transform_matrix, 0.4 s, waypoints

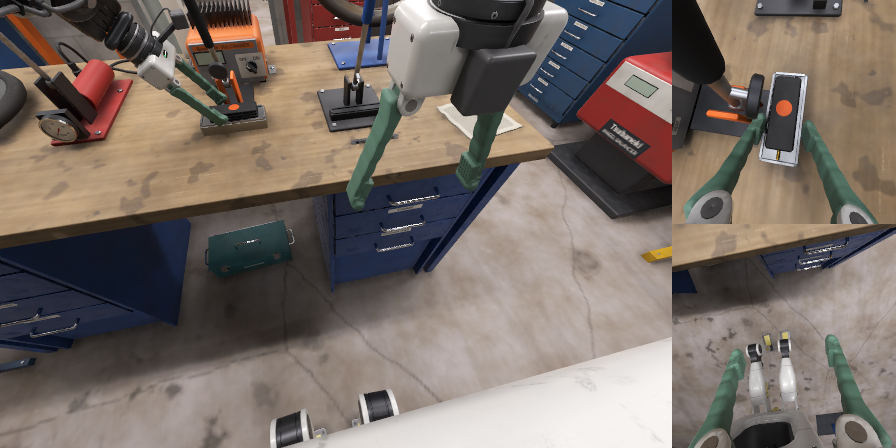R 408 -145 1042, 0 0 -100, 0 -100 0, 124. L 854 145 914, 16 -50 -85, -98 0 -19, 57. Camera 235 -15 1253, 54 -12 -83, -21 -98 0
right matrix: 1.000 -0.001 0.004 0.408 -0.001 -1.000 -0.001 -0.145 0.004 0.001 -1.000 1.042; gripper: 0.124
left matrix: -0.095 -0.982 0.162 0.854 -0.868 0.002 -0.496 0.145 0.487 -0.188 -0.853 0.914; gripper: 0.057

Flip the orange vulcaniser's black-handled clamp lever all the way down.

right matrix: 1.000 -0.001 0.004 0.408 -0.001 -1.000 -0.001 -0.146 0.004 0.001 -1.000 1.042
left matrix: 0.236 -0.914 0.329 0.830 -0.815 -0.371 -0.446 0.169 0.530 -0.162 -0.833 0.992
